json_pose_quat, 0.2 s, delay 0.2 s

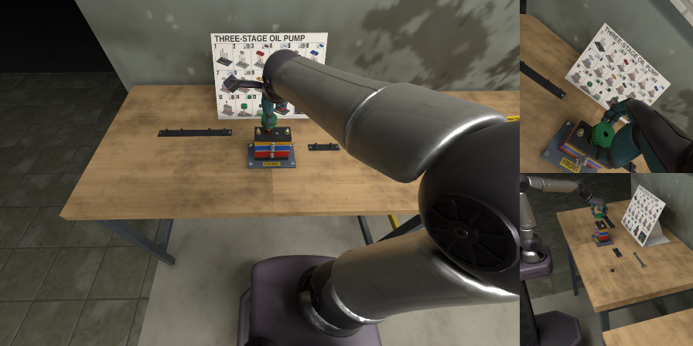R 504 139 179, 3 0 -100, 100 4 3, 39, tips 15 18 124, 24 72 125, 6 73 125, -10 43 56, -22 42 50. Camera 13 156 593, 57 1 -82, 2 -100 0
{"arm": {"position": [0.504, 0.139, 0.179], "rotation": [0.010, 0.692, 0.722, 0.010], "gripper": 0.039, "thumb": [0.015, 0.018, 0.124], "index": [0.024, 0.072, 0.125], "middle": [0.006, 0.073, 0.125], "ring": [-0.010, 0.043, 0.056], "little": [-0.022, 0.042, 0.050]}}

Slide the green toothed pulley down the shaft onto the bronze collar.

{"arm": {"position": [0.504, 0.139, 0.159], "gripper": 0.024, "thumb": [0.016, 0.036, 0.121], "index": [0.023, 0.063, 0.123], "middle": [0.006, 0.064, 0.123], "ring": [-0.010, 0.044, 0.055], "little": [-0.021, 0.041, 0.051]}}
